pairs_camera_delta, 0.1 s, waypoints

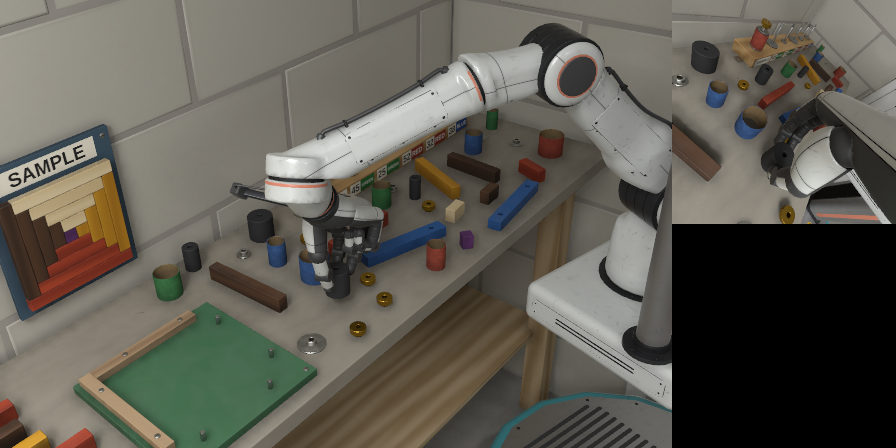R 0 81 1297, 5 84 54, 46 -50 74, 35, tips 22 38 176, 34 94 178, 9 94 178, -14 59 80, -31 59 73. Base. Camera 832, -5 -84 -54

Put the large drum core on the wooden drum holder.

position x=+16 y=-46 z=+33 rotation rx=-0.1 ry=-0.1 rz=+0.0 grip=-14 thumb thumb_x=+2 thumb_y=+25 thumb_z=-7 index index_x=-2 index_y=-10 index_z=-3 middle middle_x=-1 middle_y=-12 middle_z=-5 ring ring_x=+0 ring_y=+2 ring_z=-1 little little_x=+1 little_y=+0 little_z=+0 | base forward=+0 left=+0 turn_left=+0.0
